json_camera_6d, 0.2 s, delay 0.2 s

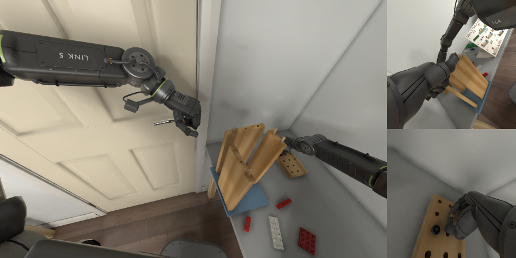R 462 108 731, 0 68 73, 13 -73 67, 0, tips 15 29 90, 16 45 92, 5 37 54, -8 33 49, -18 33 45. L -3 5 393, 19 71 68, -94 -7 34, 0, tips 61 -72 58, 17 -35 53, 4 -34 53, -8 -31 49, -18 -31 46. Base. Camera 1398, 0 -68 -73
{"right": {"position": [0.462, 0.108, 0.731], "rotation": [-0.992, -0.095, 0.087, 0.128, -0.727, 0.675], "gripper": 0.000, "thumb": [0.015, 0.029, 0.090], "index": [0.016, 0.045, 0.092], "middle": [0.005, 0.037, 0.054], "ring": [-0.008, 0.033, 0.049], "little": [-0.018, 0.033, 0.045]}, "left": {"position": [-0.003, 0.005, 0.393], "rotation": [-0.287, 0.701, -0.653, -0.938, -0.067, 0.339], "gripper": 0.000, "thumb": [0.061, -0.072, 0.058], "index": [0.017, -0.035, 0.053], "middle": [0.004, -0.034, 0.053], "ring": [-0.008, -0.031, 0.049], "little": [-0.018, -0.031, 0.046]}, "base": [0.000, 0.000, 0.000]}

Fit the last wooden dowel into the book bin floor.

{"right": {"position": [0.462, 0.099, 0.721], "rotation": [-0.992, -0.095, 0.087, 0.128, -0.727, 0.675], "gripper": 0.000, "thumb": [0.015, 0.034, 0.088], "index": [0.016, 0.041, 0.089], "middle": [0.005, 0.037, 0.054], "ring": [-0.008, 0.034, 0.049], "little": [-0.018, 0.034, 0.044]}, "left": {"position": [-0.003, 0.005, 0.393], "rotation": [-0.287, 0.701, -0.653, -0.938, -0.068, 0.339], "gripper": 0.000, "thumb": [0.062, -0.072, 0.058], "index": [0.017, -0.035, 0.053], "middle": [0.004, -0.034, 0.053], "ring": [-0.008, -0.031, 0.049], "little": [-0.018, -0.031, 0.046]}, "base": [0.000, 0.000, 0.000]}
